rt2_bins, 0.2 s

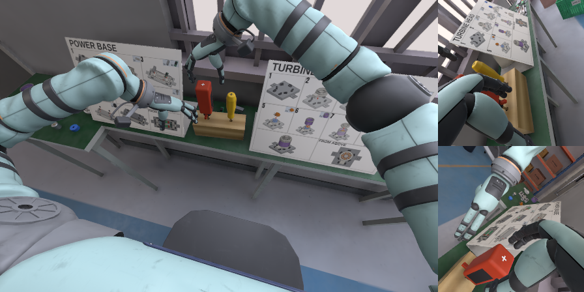R 494 152 1030, 0 0 -100, -9 100 0, 66, tips 13 0 105, 18 79 105, 3 79 105. L 396 220 941, 0 0 -100, -51 86 0, 81, tips 13 10 103, 20 -89 104, 5 -89 105. Base. Head 14 52. Camera 144 21 1323, 47 15 -87, 24 -97 -4

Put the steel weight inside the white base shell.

0 131 140 128 128 128 128 46 128 128 128 128 128 128 128 128 128 128 128 128 128 128 128 0 128 128 128 128 128 128 128 128 128 128 128 128 128 128
